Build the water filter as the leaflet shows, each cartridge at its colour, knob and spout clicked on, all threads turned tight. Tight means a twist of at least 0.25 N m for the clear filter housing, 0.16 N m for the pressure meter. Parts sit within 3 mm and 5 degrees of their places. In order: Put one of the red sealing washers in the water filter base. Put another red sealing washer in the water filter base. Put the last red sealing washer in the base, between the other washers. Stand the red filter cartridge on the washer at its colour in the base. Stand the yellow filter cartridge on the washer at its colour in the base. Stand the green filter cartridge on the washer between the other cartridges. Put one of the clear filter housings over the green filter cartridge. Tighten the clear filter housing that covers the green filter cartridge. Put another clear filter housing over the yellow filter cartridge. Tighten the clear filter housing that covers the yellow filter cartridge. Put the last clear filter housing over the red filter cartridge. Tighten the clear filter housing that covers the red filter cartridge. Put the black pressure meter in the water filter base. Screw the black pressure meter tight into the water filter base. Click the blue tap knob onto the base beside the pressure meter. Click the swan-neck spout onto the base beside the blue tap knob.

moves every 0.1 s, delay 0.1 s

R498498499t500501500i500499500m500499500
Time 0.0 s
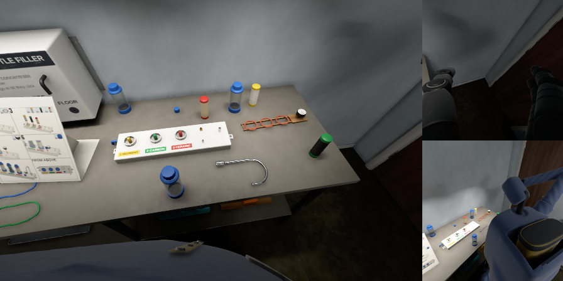C552 R663553352555543571583460460152t500408677i515590678m485590678e664455211

R505498496501501502500t500509500i500491500m500491500
R516500492502503504500t500512500i500488500m500488500
R527503487502504508500t500511499i500489499m500489499
R535505483503505511500t500508499i500490499m500490499
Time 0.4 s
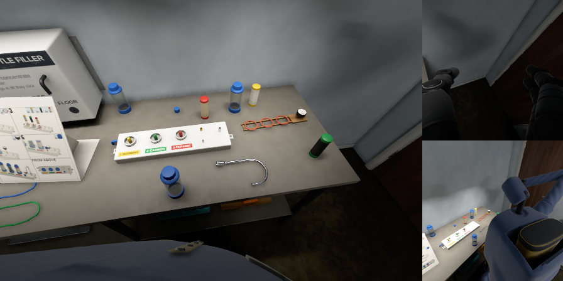C552 R668554349555545570583465457138t500419677i515579679m485579679e667459207

R538507482504505513500t500506500i500489500m500489500
R533510486504504512500t500506500i500488500m500488500
R528511489504504511500t500506500i500488500m500488500e516545467
R525513491504504512500t500507500i500488500m500488500e511539470
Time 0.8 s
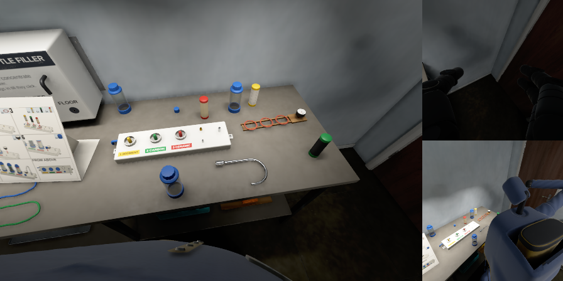C552 R683558343550551570585484451115t500427677i515565678m485565678e679484187

R524515493504503512500t500508500i500488500m500488500
R524519495504502513500t500509500i500488500m500488500
R524525499504502514500t500509500i500495500m500495500
R522529503504501516500t500509500i500495500m500495500
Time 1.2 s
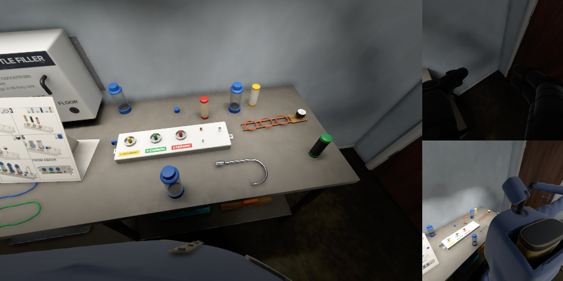C552 R694565341544555571585501447094t500436677i515552678m485552678e684501175

R518534509504501517500t500510500i500496500m500496500
R513536514503501517500t500510500i500496500m500496500
R507539519501500517500t500501500i500496500m500496500
R503539523500499517500t500513499i500487499m500487499
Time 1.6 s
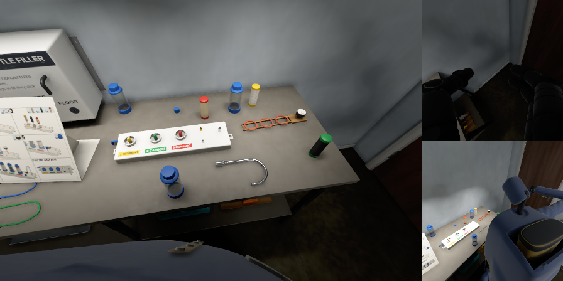C552 R702583346528562574580528447075t500449677i515547678m485547678e688515174

R498534522499499515500t500503500i500498500m500498500
R495527519498500512500t500502500i500503500m500503500
R493522518497500511500
R492521517496501510500
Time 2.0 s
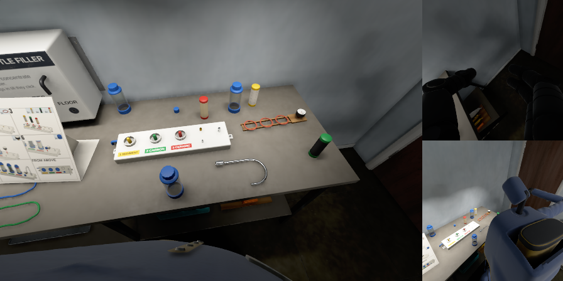C552 R701598355513568572573543446068t500453677i515544678m485544678e694535183

R492518516495501509500e507566533
R492516515495501508500e503558535
R490515516494502508500e501554541
R489518515491503509500e500545546
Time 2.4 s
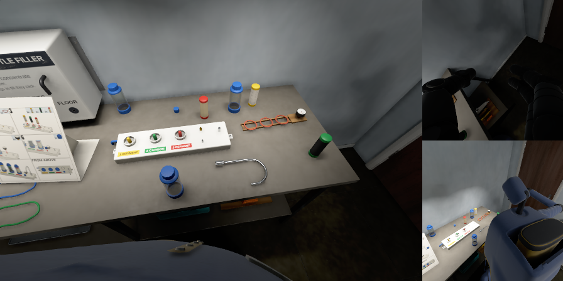C552 R698605361505573569566549443070t500453677i515546678m485546678e697562196

R488516514490503509500e498538550
R488513511489504509500
R489510507488506507500e497516545
R491506503488506505500e499501538
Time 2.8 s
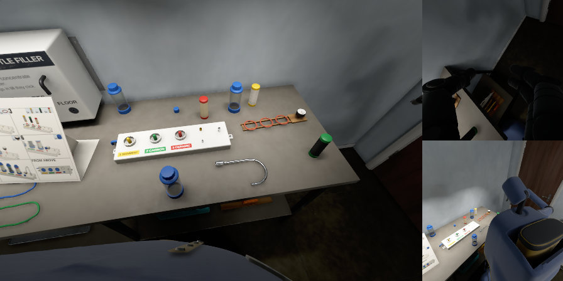C552 R693615367496582556555549432070t500453677i515546678m485546678e697578216

R493502501491505503500e502487523
R496500499493505502500e504478511
R498499497494505502500e504475508
R497499498494504502500e503477508
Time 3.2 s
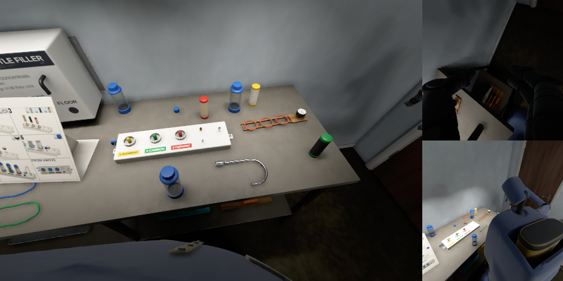C552 R691616368496589546547542422070t500453677i515546678m485546678e698574226

R497499497494504501500e502479509
R498498496494504501500e502478506
R499497496495505500500e502476505
R499497496495505500500e501478505
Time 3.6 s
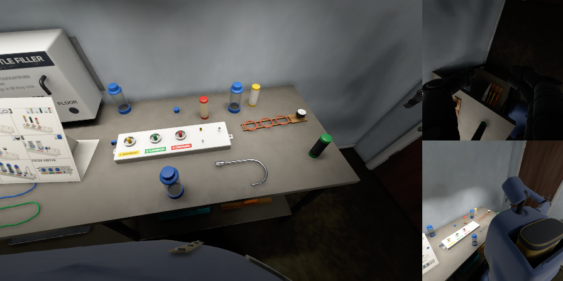C552 R691617366497592538541536416070t500453677i515546678m485546678e699563230

R498497496495505500500e501477507
R499497495495505500500e501478507
R500496494495506500500e501476505
R500494494495506499500e500476505
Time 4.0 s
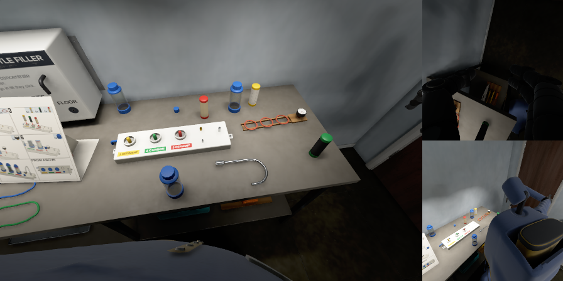C552 R691616364499595531533530411070t500453677i515546678m485546678e699553232

R499496494495506499500e499478506
R499496494495506499500e498477508
R500495493495507498500e498476507
R501494491495509497500e498476505
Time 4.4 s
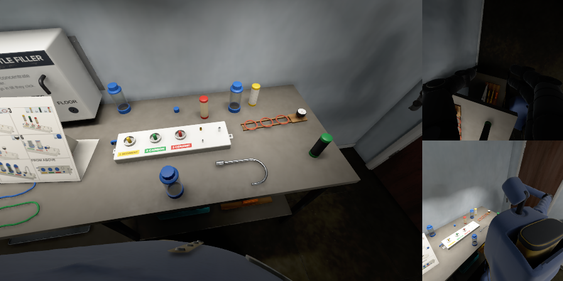C552 R691615362503597524525523406070t500453677i515546678m485546678e699542234

R501494490495510496500e497473506
R500497489496511494500e497477504
R499499488498513493500e497481503
R493508487501514493500e498485498
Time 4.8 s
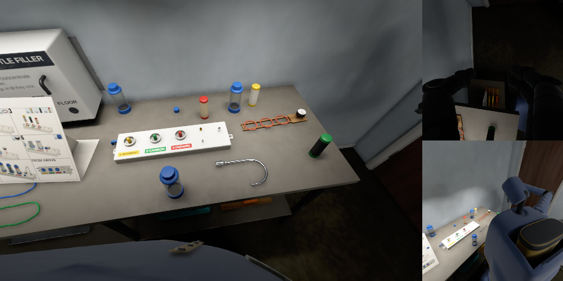C552 R693615357513598517511516402070t500453677i515546678m485546678e698531236

R482519488506513493500e500491490
R475524490508509496500e501499488
R475521493508504499500
R482514496505501501500
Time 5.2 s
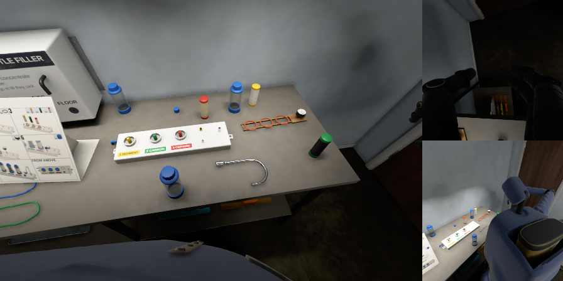C552 R685623353524595522496524403070t500453677i515546678m485546678e697527233

R491505498502500501500
hold
hold
hold
hold
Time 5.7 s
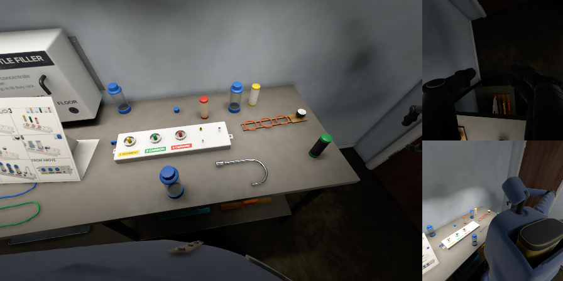C552 R682626352523594525495527404070t500453677i515546678m485546678e698529231

hold
R499497499
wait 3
R498497500
R498493500e500496499
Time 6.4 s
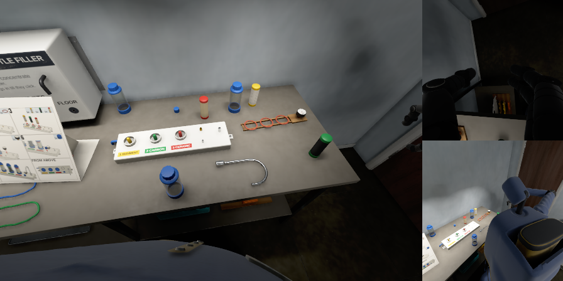C552 R682626352523594525495527404070t500453677i515546678m485546678e698529230

R499488499e500490499
R499483499e501486499
R498479499e501482499
R498475499e500480499
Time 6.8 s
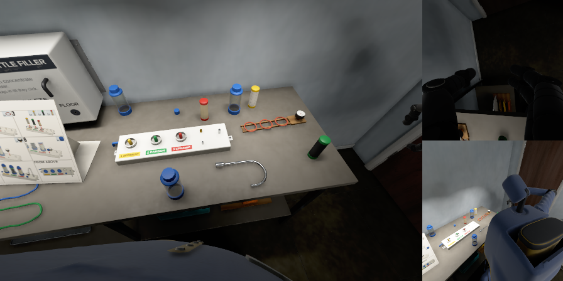C552 R682625352523594525495527404070t500453677i515546678m485546678e698529230

R499474499e500482498
R499478499e500485499
R499481500e501486499
R499480500e501483500
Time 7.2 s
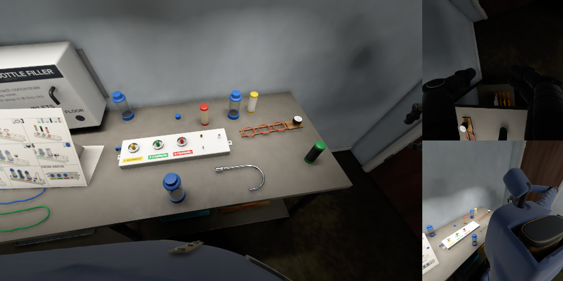C552 R682623352523594525495527404070t500453677i515546678m485546678e698528230

R499476500e500479499
R498479499e500482499
R498481499e501486499
R499480499e501483499
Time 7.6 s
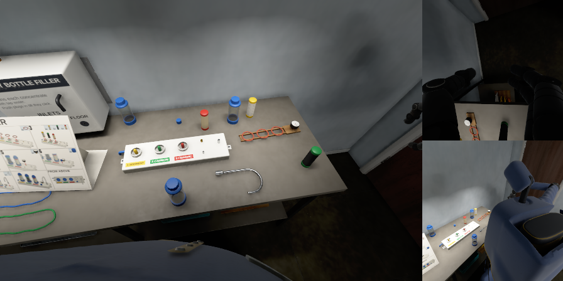C552 R682623352523594525495527404070t500453677i515546678m485546678e698528230

R499477499e500480499
R498480499e500483499
R498481500e501486499
R499479500e501483499
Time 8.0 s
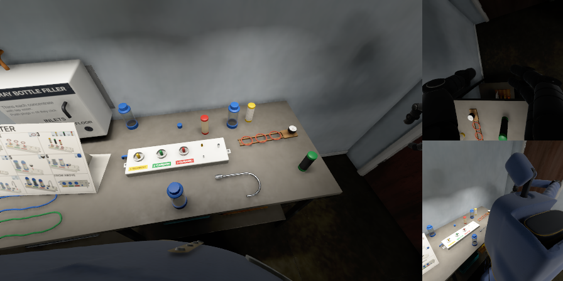C552 R682624352523594525495527404070t500453677i515546678m485546678e698528230

R499477499e500480499
R498481499e500483499
R498482499e501486499
R499479499e501483499
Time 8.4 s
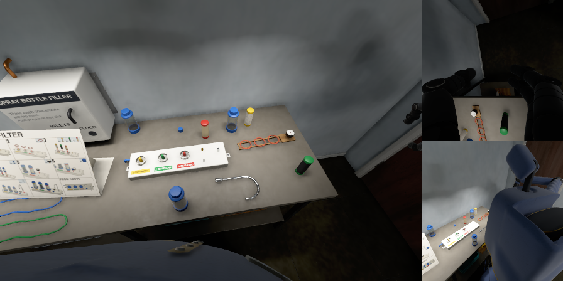C552 R682624352523594525495527404070t500453677i515546678m485546678e698528230

R499477499e500480499
R498479499e500483499
R498481500e501486499
R499482500e501484499
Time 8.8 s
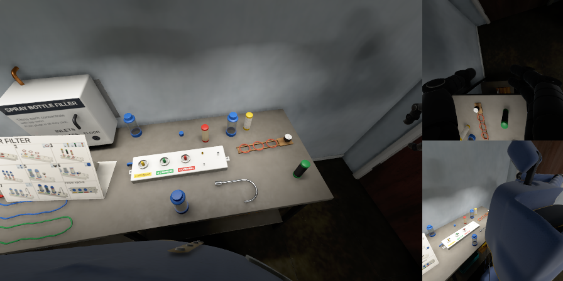C552 R682623352523594525495527404070t500453677i515546678m485546678e698528230

R499485499e501483499
R498490499e500488500
Re500497500
hold
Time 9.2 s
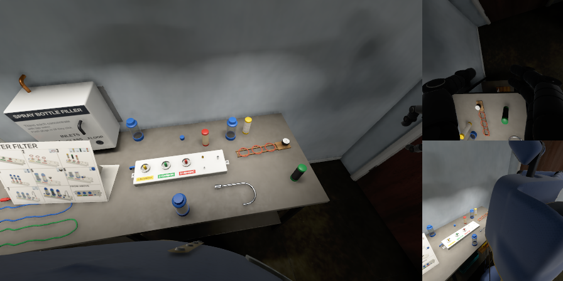C552 R682626352523594525495527404070t500453677i515546678m485546678e698528231

hold
R499497499
hold
B499500501
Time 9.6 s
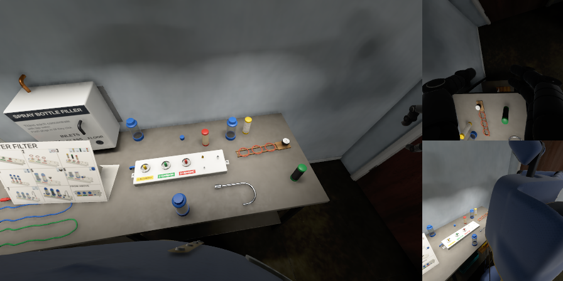C552 R682626352523594525495527404070t500453677i515546678m485546678e698529231

B495503508
B487507522
B477512538
B469515551
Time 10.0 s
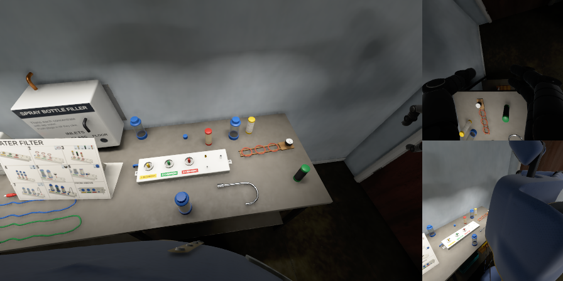C552 R682626352523594525495527404070t500453677i515546678m485546678e696529232

B463518560
B459520567
B458520569
B459519568
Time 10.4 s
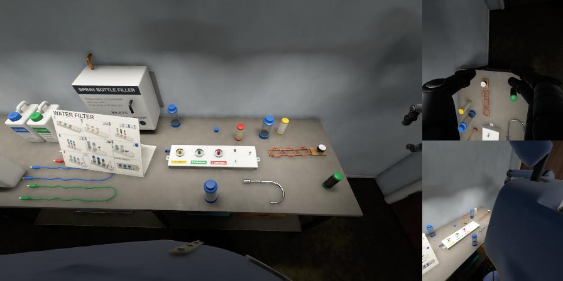C552 R681625352523594525495527404070t500453677i515546678m485546678e695529233

B463518562
B469516552
B477512539
B485508524
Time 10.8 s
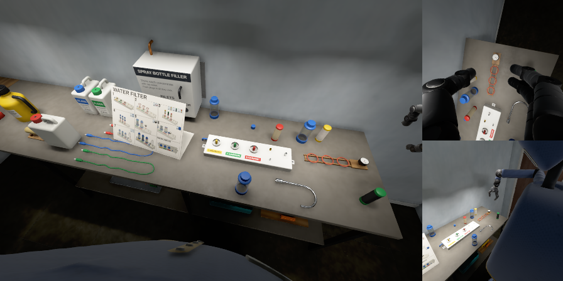C552 R683625352523594525495527404070t500453677i515546678m485546678e698529231

hold
hold
hold
hold
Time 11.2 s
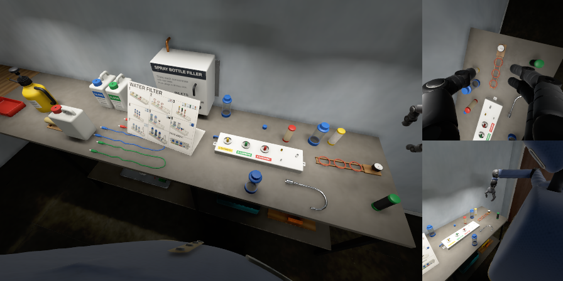C552 R683626352523594525495527404070t500453677i515546678m485546678e699529231

hold
hold
hold
hold
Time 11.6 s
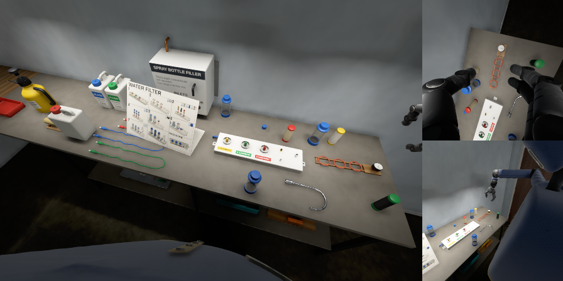C552 R682625352523594525495527404070t500453677i515546678m485546678e698529230

R500515502499501502500
R500531504497502504500
R500541506496503505500
R500545506495503505500e498508523
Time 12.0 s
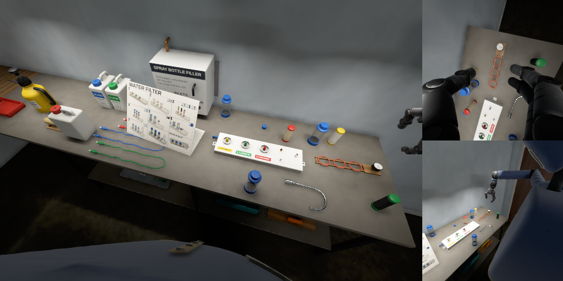C552 R682630353521595524494525404070t500453677i515546678m485546678e698530234

R501547506495503505500
R500546506496503505500
R500547505496503506500
R501547505496503506500e496517526
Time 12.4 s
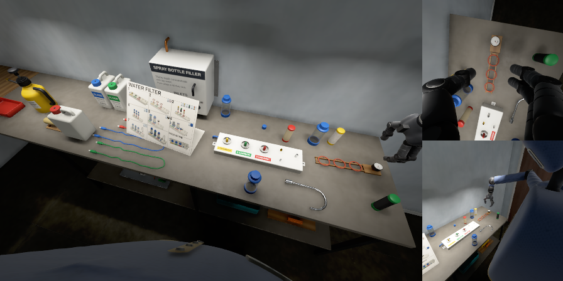C552 R683654356514598514487516402070t500453677i515546678m485546678e696535244

R501547506495503505500e494515530
R501547507495503505500e493518531
R501547507496503505500e492521531
R501545505496503505500
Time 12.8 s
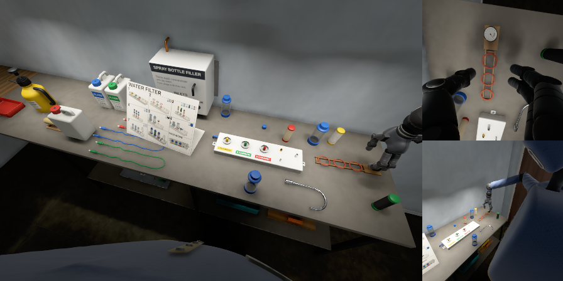C552 R683676359505600505481506402070t500453677i515546678m485546678e694541258

R500540503497502503500
R499531502498501502500
R499515501
R499503499
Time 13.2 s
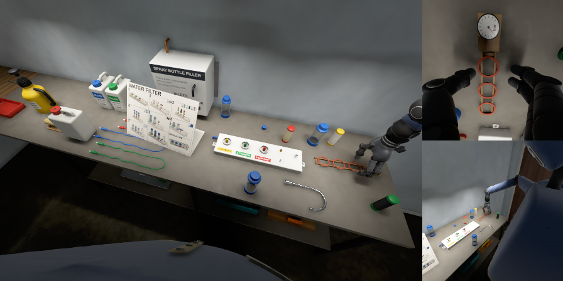C552 R684696360500600499478499402070t500453677i515546678m485546678e690551268

hold
hold
hold
hold
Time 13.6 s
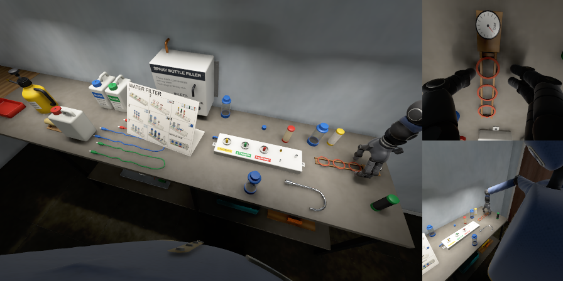C552 R684697360500600500478499403070t500453677i515546678m485546678e690552268

R499498500
R498498500
hold
hold
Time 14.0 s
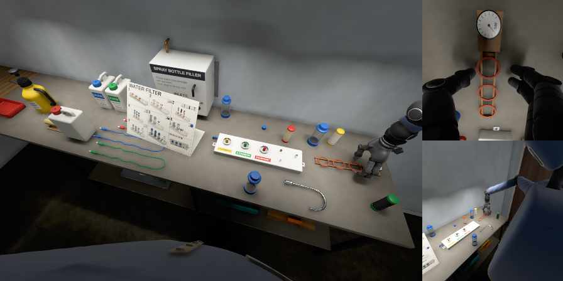C552 R684697360500600500478500403070t500453677i515546678m485546678e690552268

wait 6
R502505505
R505512509
R503514507
R501511501
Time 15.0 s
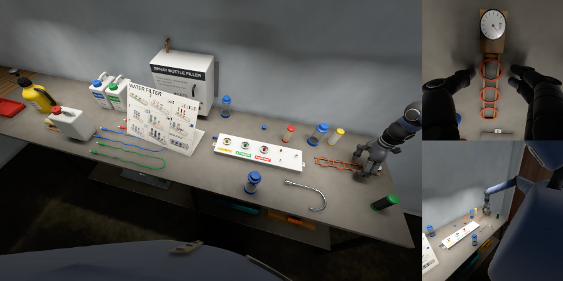C552 R685700363499600500478499403070t500453677i515546678m485546678e689554271

R500505498
R499501498
R499501499
hold
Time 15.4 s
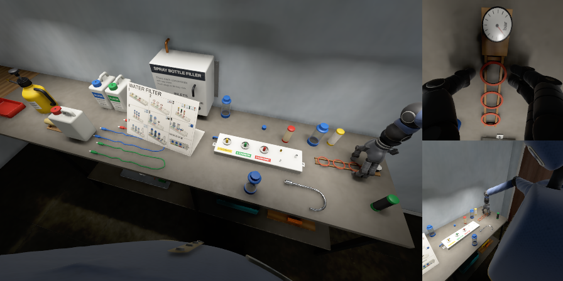C552 R686703363499600499478499403070t500453677i515545678m485545678e689556272

Ri500501501
Rm500501501
R499500499t500504500i500496501m500496501
Rt500512500i500488500m500488500
Rt500512500
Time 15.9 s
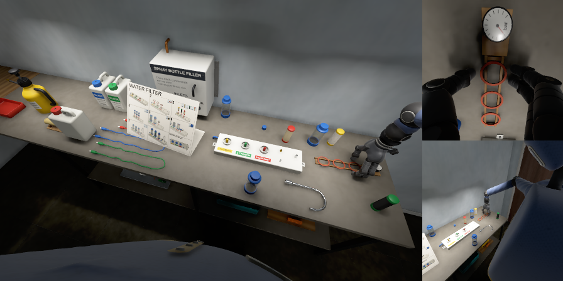C552 R686703363499600499478499403069t500453677i515545678m485545678e689556273

Rt500502500i500498500m500498500
Rt500503500i500499500m500499500
Rt500504499i500499500m500498500
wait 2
R494487500
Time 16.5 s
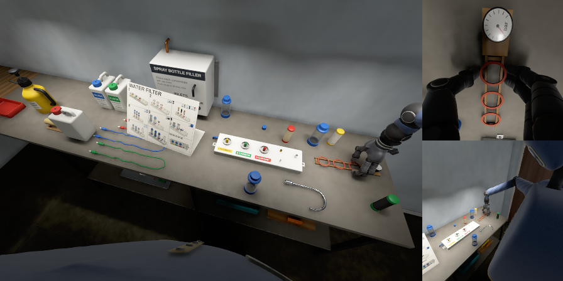C552 R686703363500600500478499403053t500462676i515537678m485537678e689556272

R487475501501499499500
R471474504501496499500
R456482506500494500500e495492513
R448487510499493500500
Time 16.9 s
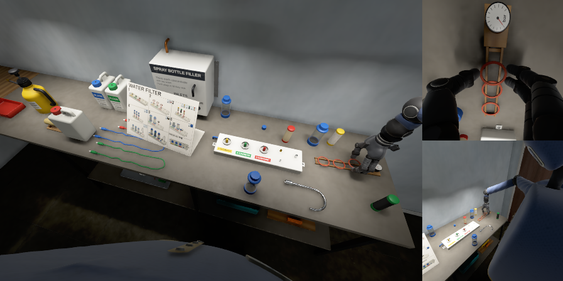C552 R679696364500600501480501402053t500462676i515537678m485538678e689552271

R447490510499493500500
R447492509500493500500
R448491509500493501500
R448490509500493501500
